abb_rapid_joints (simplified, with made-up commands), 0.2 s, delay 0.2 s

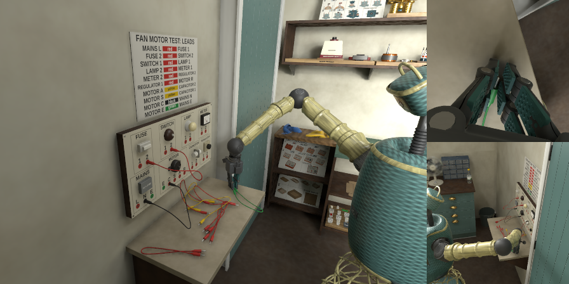R joints 131 47 35 110 -70 -62 -78, 702 -310 800, 1 -1 -100, -84 -55 0, 10. Torso joints 480. Base. Camera 617 921 1500, 15 -93 -34, -99 -17 2
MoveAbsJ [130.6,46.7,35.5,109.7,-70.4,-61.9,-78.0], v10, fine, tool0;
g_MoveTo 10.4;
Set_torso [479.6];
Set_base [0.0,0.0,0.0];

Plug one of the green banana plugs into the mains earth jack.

MoveAbsJ [130.9,46.8,35.6,109.2,-70.0,-62.3,-79.2], v30, fine, tool0;
g_MoveTo 0.0;
Set_base [-0.1,0.0,0.0];
